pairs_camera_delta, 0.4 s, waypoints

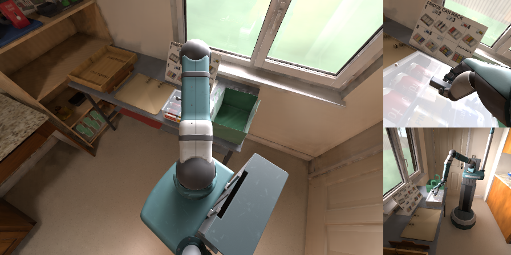R -20 -161 1074, -31 35 88, 41 -79 46, 12, tips 16 34 124, 21 61 125, 5 61 124. Base. Head -52 58. Camera 1742, 0 -53 -85

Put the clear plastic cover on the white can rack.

position x=+0 y=+1 z=+0 rotation rx=+0.7 ry=-0.1 rz=-0.1 grip=+7 thumb thumb_x=+0 thumb_y=-5 thumb_z=+0 index index_x=+0 index_y=+5 index_z=+0 middle middle_x=+0 middle_y=+4 middle_z=+0 | base forward=+0 left=+0 turn_left=+0.0 | head pan=+0.3 tilt=-0.1
